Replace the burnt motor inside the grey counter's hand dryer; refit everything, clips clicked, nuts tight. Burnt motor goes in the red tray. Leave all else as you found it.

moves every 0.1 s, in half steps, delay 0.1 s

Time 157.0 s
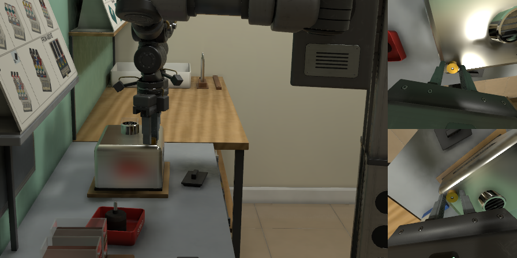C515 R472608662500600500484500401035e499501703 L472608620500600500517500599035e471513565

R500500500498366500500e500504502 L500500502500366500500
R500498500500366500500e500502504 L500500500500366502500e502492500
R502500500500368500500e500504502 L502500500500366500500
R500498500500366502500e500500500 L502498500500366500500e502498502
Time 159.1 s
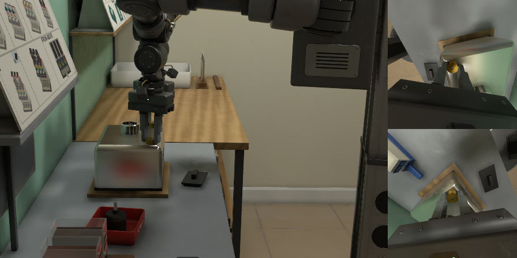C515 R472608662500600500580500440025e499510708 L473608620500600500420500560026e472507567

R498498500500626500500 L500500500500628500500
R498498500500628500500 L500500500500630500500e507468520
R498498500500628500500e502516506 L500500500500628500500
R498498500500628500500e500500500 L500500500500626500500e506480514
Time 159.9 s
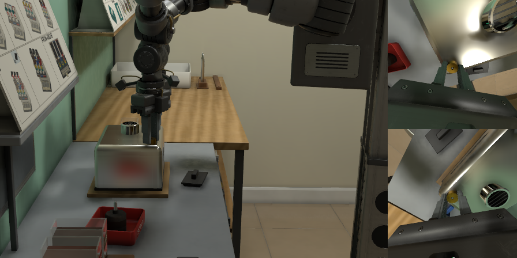C515 R472609662500600500429500429025e500514710 L473608620500600500571500571026e474498572

R498498500500628500500 L500500500500628500500
R498498500500628500500e500498498 L500500500500628500500e498508496
R498498500500628500500e498498500 L500500500500628500500
R498498500500628500500e498488494 L500500502500628500500e498504496
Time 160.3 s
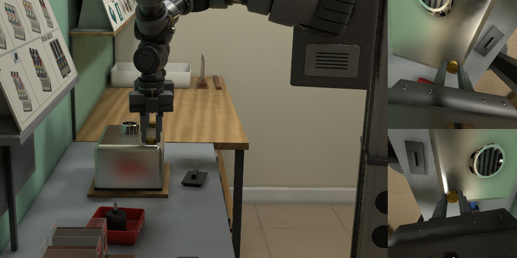C515 R472609662500600500400500507025e500515710 L473608620500600500600500493026e474498572

R498498500500626500500 L500500500500626500500
R500498500500628500500e500494496 L500500500500628500500e498506494
R500498500500616500500e500496498 L500500500500618500500
R500498500500576500500 L500500500500576500500
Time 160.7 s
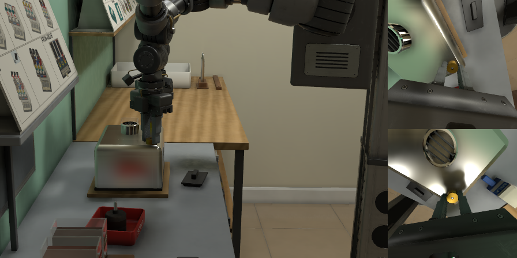C515 R472609662500600500440500580025e500514710 L472608620500600500560500420026e474499572

hold
hold
hold
R500498500500526500500
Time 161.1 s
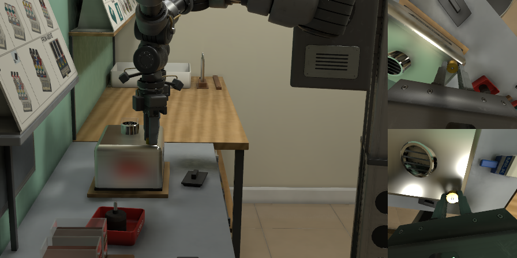C515 R472609662500600500460500592025e500515710 L472608620500600500541500409026e474498573

R500498500500546500500
R500498500500542500500
hold
hold
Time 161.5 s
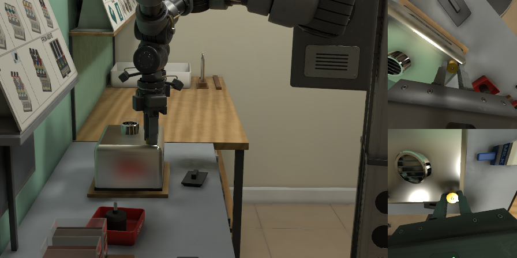C515 R472609662500600500480500598025e500516710 L472608620500600500541500409026e474498573

hold
R500498500500500500510
hold
hold
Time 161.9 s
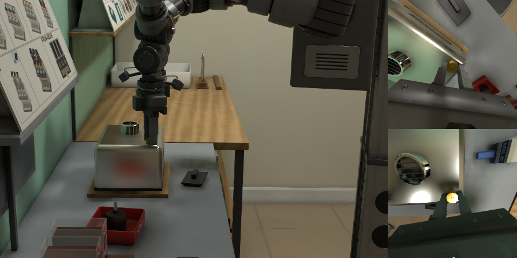C515 R471608662500600500481500598035e500516710 L472608620500600500541500409026e474498573

hold
R500500500500476500500
R500500500500434500500e498482496
R500500500500398500500
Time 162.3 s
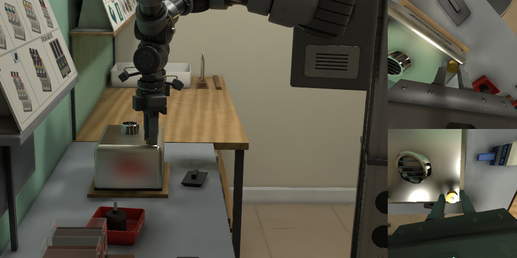C515 R471608662500600500464500593035e500515710 L472608620500600500541500409026e474498573

R500500500500382500500
R500500500500380500500e498472490
R500500500500380500500
R500498500500378500500
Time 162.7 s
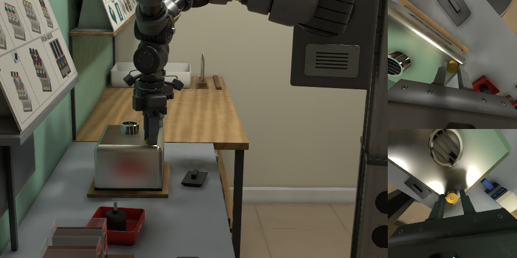C515 R471609662500600500408500540035e499510708 L472608620500600500541500409026e474498573

R502498498500378500500e498470484
R500498500500380500500
R500500500500380500500
R500500500500406500480
